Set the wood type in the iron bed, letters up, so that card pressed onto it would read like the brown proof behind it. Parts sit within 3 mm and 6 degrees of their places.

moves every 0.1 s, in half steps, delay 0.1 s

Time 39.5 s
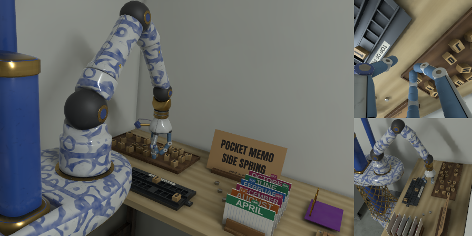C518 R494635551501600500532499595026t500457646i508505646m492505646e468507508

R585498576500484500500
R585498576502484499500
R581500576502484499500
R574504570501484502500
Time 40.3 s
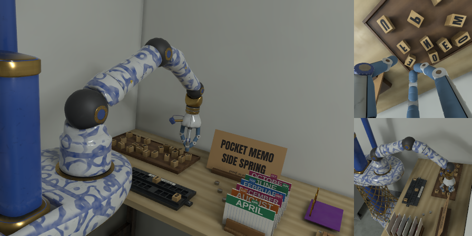C518 R524637578499600499511501599026t500457646i508505646m492505646e486533519

hold
hold
hold
hold
R503506503500502500500
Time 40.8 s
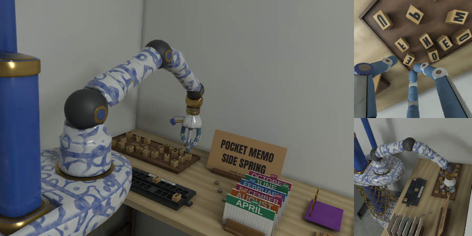C518 R524638579500600500511500599026t500457646i508505646m492505646e486534520

R504514505500504500500
R503520503
R501520502
R500522500
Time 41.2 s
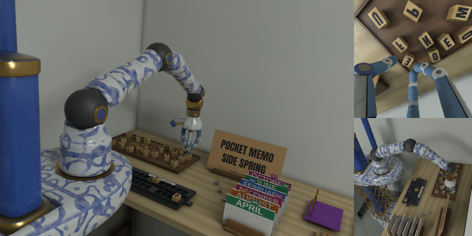C518 R525641579500600500513500599026t500457646i508505646m492505646e486536520

R500524500
R500522500
R500518500
R500512500
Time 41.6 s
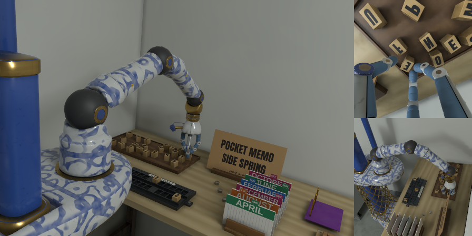C518 R525645579500600500513500599026t500457646i508505646m492505646e487539521

R500508500
hold
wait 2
Rt500507501
hold
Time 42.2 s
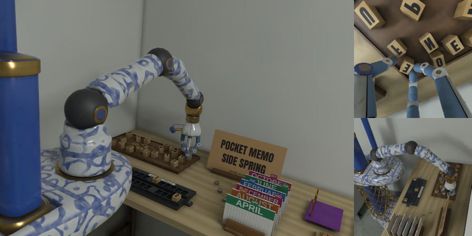C518 R525647579500600500513500599026t500457646i508505646m492505646e487541522

Rt500508500
Rt500509500
Rt500509499
hold
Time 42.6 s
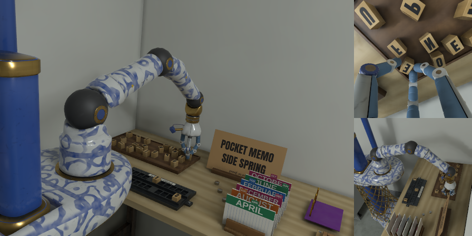C518 R525647579500600500513500599020t500467647i508505646m492505646e487541522

Rt500504500
Rt500505500i501499501m500499501
Rt500507499m499498501
Rt500507498i501497500m499497501
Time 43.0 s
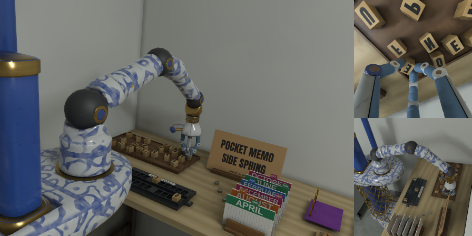C518 R525647579500600500513500599016t500472647i508506647m492506646e487541522

Rt500507497m499496500
Rt500507497i500495499m499495499
Ri500494498m500494498
Rt500506497i500493498m500493498
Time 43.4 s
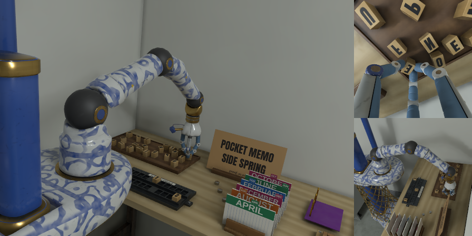C518 R525647579500600500513500599016t500474647i509506647m491506647e487541522

R500490500
R500472500
R495452491500510500500
R484440476499530503500
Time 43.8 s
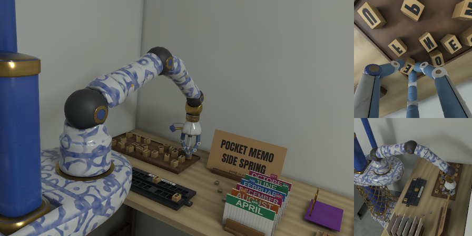C518 R525644580500600500513500599016t500472646i509504646m491504647e487539521

R470448460500548504500
R455472444498560505500
R449490434496568506500
R447498428494570507500
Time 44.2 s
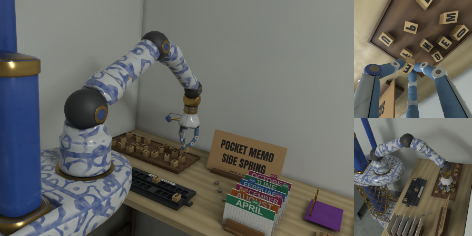C518 R519635572498600500542501591016t500472646i509504646m491504647e482526517

R445502429494568507500
R445502429493568505500
R446502431493568505500
R446502431491568505500
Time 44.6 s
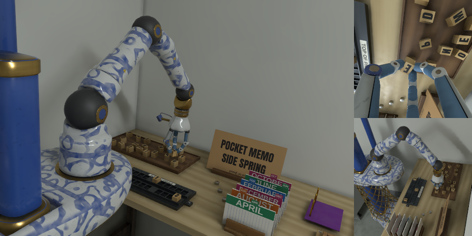C518 R508635557494600498581506559016t500472646i509504646m491504647e475515513

R447502428491568505500
R447502428491566504500
R447502430491566504500
R446502431489568504500
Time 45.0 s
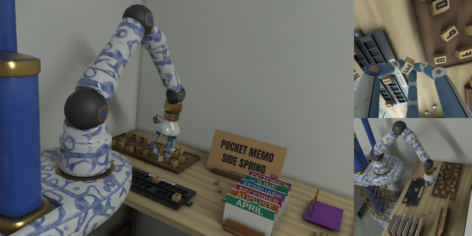C518 R496635542490599497599510513016t500472646i509504646m491504647e468508509

R448506432489566504500
R449510434489564504500
R458516446490554502500
R473520463492536501500
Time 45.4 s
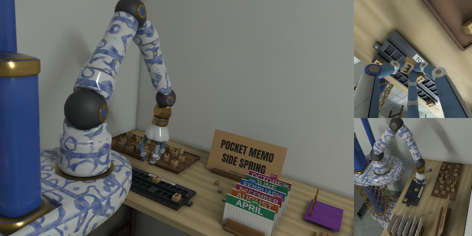C518 R485637527486599495593511465016t500472646i509504646m491504647e463503506

R486518482494520502500
hold
R499502498
hold
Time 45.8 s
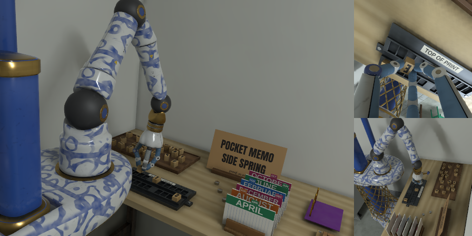C518 R481640522484599494585510448016t500472646i509504646m491504647e463504507

hold
R501508502503498501500
R501516504
R501518504503500501500
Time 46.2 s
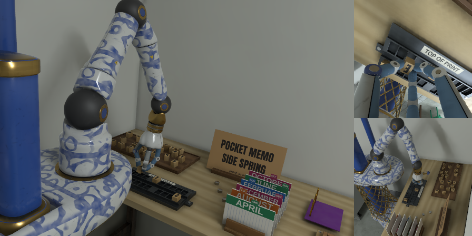C518 R481641522484599495585511449016t500472646i509504646m491504647e463504507

R501514502
R500510500
R500506500
R504504500
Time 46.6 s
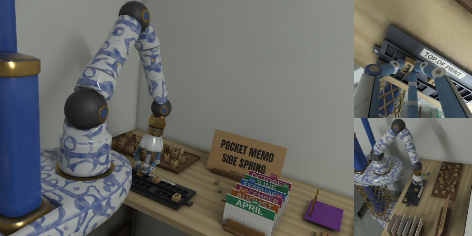C518 R482644523483599495585512449016t500472646i509504646m491504647e466506508

R507502502
R504502500500500496500
R498502501501500487500
R494504500501500480500
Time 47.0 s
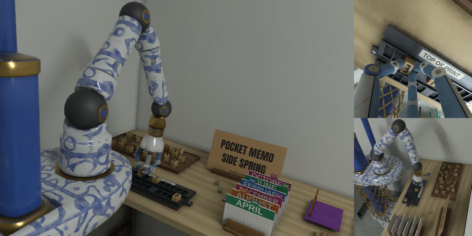C518 R482644523486599496585510449016t500471647i509503646m491503647e466507509

R493506498502500478500
R493506498501500480500
R495504498501500485500
R497502499501500491500
